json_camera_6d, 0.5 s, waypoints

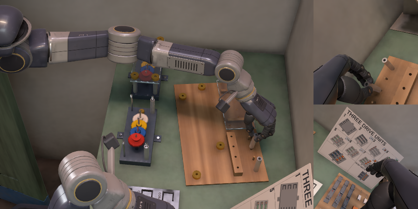R -6 246 915, -1 64 77, 100 8 -5, 96, tips 15 -12 123, 21 106 124, 4 106 125, -13 107 122, -28 104 102. L 280 85 1345, -1 64 77, -89 -36 29, 4, tips 14 -38 124, 24 -55 126, 7 -57 125, -10 -40 58, -21 -40 53. Base. Camera 1166, 1 -64 -77
{"right": {"position": [-0.006, 0.246, 0.915], "rotation": [0.089, -0.767, 0.635, 0.996, 0.078, -0.046], "gripper": 0.096, "thumb": [0.015, -0.012, 0.123], "index": [0.021, 0.106, 0.124], "middle": [0.004, 0.106, 0.125], "ring": [-0.013, 0.107, 0.122], "little": [-0.028, 0.104, 0.102]}, "left": {"position": [0.280, 0.085, 1.345], "rotation": [-0.464, 0.680, -0.568, -0.886, -0.361, 0.291], "gripper": 0.004, "thumb": [0.014, -0.038, 0.124], "index": [0.024, -0.055, 0.126], "middle": [0.007, -0.057, 0.125], "ring": [-0.010, -0.040, 0.058], "little": [-0.021, -0.040, 0.053]}, "base": [0.000, 0.000, 0.000]}

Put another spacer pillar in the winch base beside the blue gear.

{"right": {"position": [-0.007, 0.246, 0.915], "rotation": [0.090, -0.767, 0.636, 0.996, 0.077, -0.048], "gripper": 0.096, "thumb": [0.015, -0.012, 0.123], "index": [0.021, 0.106, 0.124], "middle": [0.004, 0.106, 0.125], "ring": [-0.013, 0.107, 0.122], "little": [-0.028, 0.104, 0.102]}, "left": {"position": [0.236, 0.052, 1.299], "rotation": [-0.464, 0.680, -0.568, -0.886, -0.362, 0.290], "gripper": 0.000, "thumb": [0.017, -0.052, 0.119], "index": [0.022, -0.047, 0.123], "middle": [0.006, -0.051, 0.122], "ring": [-0.010, -0.042, 0.056], "little": [-0.021, -0.041, 0.052]}, "base": [0.000, 0.000, 0.000]}
